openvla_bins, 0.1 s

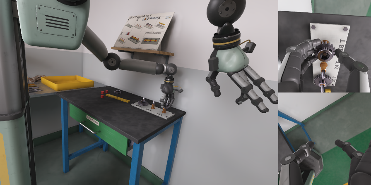R 263 8 426, 28 86 42, 41 28 -87, 50, tips 0 -35 145, 23 102 129, 0 33 147, -23 103 129. L 174 82 940, -9 96 26, -65 14 -74, 47, tips 0 33 145, 23 -17 146, 0 -31 146, -23 -24 147. Base. Camera 1153, 11 -96 -25

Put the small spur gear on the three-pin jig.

128 128 128 128 128 128 101 128 128 128 128 128 128 128 128 128 128 128 128 128 129 128 128 128 128 64 128 128 128 128 128 128 128 128 128 128 128 128 128 128 128
